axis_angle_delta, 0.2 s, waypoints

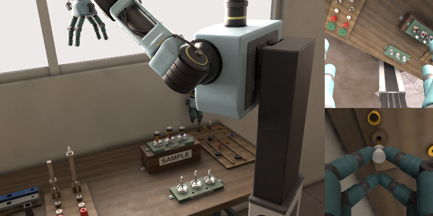R 468 -462 83, 0 0 -100, -71 71 0, 6, tips 19 -11 130, 19 11 130, -19 6 129, -19 -6 128. L 559 115 606, 0 0 -100, 0 -100 0, 112, tips 19 66 131, 19 -66 131, -19 -66 131, -19 66 131. Base. Camera -323 847 777, 57 -73 -37, -80 -59 -5

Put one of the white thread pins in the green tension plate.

right position: 0.0 0.0 0.8; rotation: 0.90 0.41 0.14 0.2; gripper: 0.0; thumb: 0.0 0.8 -0.4; index: 0.0 -1.4 -0.7; middle: 0.0 -1.0 -0.6; ring: 0.0 1.0 -0.5
left position: 0.0 0.0 0.0; rotation: -0.17 -0.98 0.02 0.1
base: 0.0 0.0 0.0
